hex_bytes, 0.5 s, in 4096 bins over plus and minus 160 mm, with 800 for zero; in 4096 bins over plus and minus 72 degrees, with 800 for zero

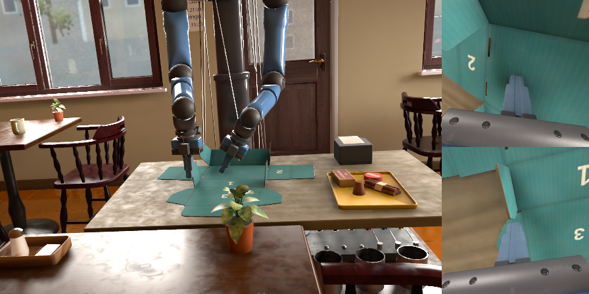R -135 426 1272, 0 100 0, 98 0 -20, 0. L -27 469 1428, -50 86 9, 84 51 -17, 0. Base. Camera 484, -2 26 97, 100 7 0

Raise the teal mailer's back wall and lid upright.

7ED803814800800800FDC800800800800800800FEF800800800
